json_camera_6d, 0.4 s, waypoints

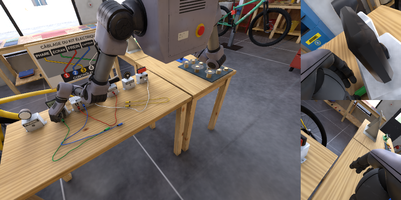R 157 -374 1162, 6 78 62, -57 -48 66, 96, tips 15 -12 123, 26 106 124, 5 106 125, -16 106 122, -40 102 103. L -596 122 928, 6 76 65, 72 -48 50, 23, tips 15 -28 125, 22 -66 125, 5 -65 125, -11 -40 66, -27 -38 60. Base. Camera 672, -7 -77 -63
{"right": {"position": [0.157, -0.374, 1.162], "rotation": [-0.817, 0.393, -0.423, -0.574, -0.483, 0.661], "gripper": 0.096, "thumb": [0.015, -0.012, 0.123], "index": [0.026, 0.106, 0.124], "middle": [0.005, 0.106, 0.125], "ring": [-0.016, 0.106, 0.122], "little": [-0.040, 0.102, 0.103]}, "left": {"position": [-0.596, 0.122, 0.928], "rotation": [-0.688, -0.435, 0.581, 0.723, -0.481, 0.496], "gripper": 0.023, "thumb": [0.015, -0.028, 0.125], "index": [0.022, -0.066, 0.125], "middle": [0.005, -0.065, 0.125], "ring": [-0.011, -0.040, 0.066], "little": [-0.027, -0.038, 0.060]}, "base": [0.000, 0.000, 0.000]}

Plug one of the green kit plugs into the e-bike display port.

{"right": {"position": [0.157, -0.374, 1.162], "rotation": [-0.817, 0.393, -0.423, -0.574, -0.483, 0.661], "gripper": 0.096, "thumb": [0.015, -0.012, 0.123], "index": [0.026, 0.105, 0.124], "middle": [0.005, 0.106, 0.125], "ring": [-0.016, 0.106, 0.122], "little": [-0.040, 0.102, 0.103]}, "left": {"position": [-0.592, 0.141, 0.940], "rotation": [-0.682, -0.445, 0.580, 0.729, -0.480, 0.489], "gripper": 0.023, "thumb": [0.015, -0.028, 0.125], "index": [0.022, -0.065, 0.125], "middle": [0.005, -0.066, 0.125], "ring": [-0.012, -0.040, 0.066], "little": [-0.027, -0.037, 0.059]}, "base": [0.000, 0.000, 0.000]}
